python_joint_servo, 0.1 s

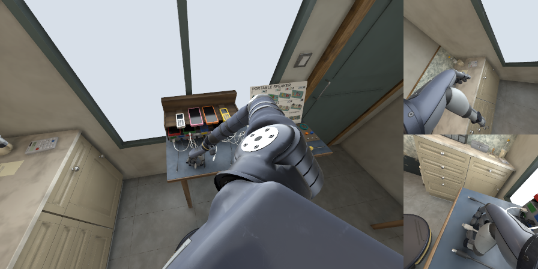R joints 42 66 -101 76 -8 28 82, 368 -351 -5, -18 29 -94, 78 62 4, 6, tips 18 32 105, 18 63 108, 6 43 74, -10 40 66, -22 39 60. L joints 84 15 -50 88 45 -108 51, 606 61 521, 0 0 -100, -100 0 0, 96, tips 15 12 123, 21 -106 124, 4 -106 125, -13 -107 122, -28 -104 102. Torso joints 909. Base. Head -53 50. Camera 95 -60 757, 39 -51 -76, -79 -61 0
right.servo_j([0.731, 1.145, -1.758, 1.326, -0.143, 0.489, 1.428])
right.gripper.move(0.006)
right.move_thumb(0.018, 0.032, 0.105)
right.move_index(0.018, 0.063, 0.108)
right.move_middle(0.006, 0.043, 0.074)
right.move_ring(-0.010, 0.040, 0.066)
right.move_little(-0.022, 0.039, 0.060)
left.servo_j([1.466, 0.267, -0.880, 1.540, 0.794, -1.884, 0.883])
left.gripper.move(0.096)
left.move_thumb(0.015, 0.012, 0.123)
left.move_index(0.021, -0.106, 0.124)
left.move_middle(0.004, -0.106, 0.125)
left.move_ring(-0.013, -0.107, 0.122)
left.move_little(-0.028, -0.104, 0.102)
torso.move(0.909)
base.move(0.000, 0.000, 0.000)
head.move(-0.917, 0.868)

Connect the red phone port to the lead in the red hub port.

right.servo_j([0.722, 1.137, -1.754, 1.315, -0.138, 0.494, 1.420])
right.gripper.move(0.007)
right.move_thumb(0.017, 0.031, 0.106)
right.move_index(0.017, 0.063, 0.108)
right.move_ring(-0.010, 0.040, 0.065)
right.move_little(-0.022, 0.039, 0.059)
left.servo_j([1.468, 0.264, -0.881, 1.533, 0.793, -1.882, 0.881])
